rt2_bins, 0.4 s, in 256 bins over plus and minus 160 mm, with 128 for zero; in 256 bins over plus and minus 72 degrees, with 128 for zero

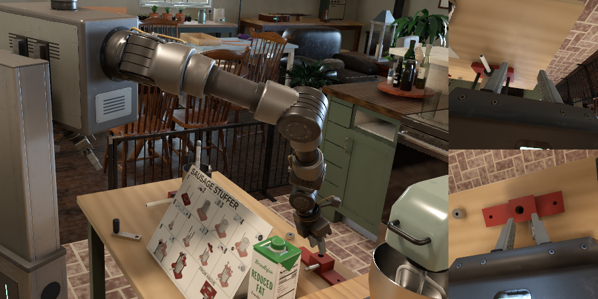R 453 -598 91, 38 -16 -91, -41 -91 0, 30. L 298 185 175, 43 -25 -87, 50 87 0, 56. Base. Camera -752 -1031 852, 78 51 -36, 57 -82 7

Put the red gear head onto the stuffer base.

0 131 126 121 127 128 128 185 128 128 128 128 128 128 126 128 128 128
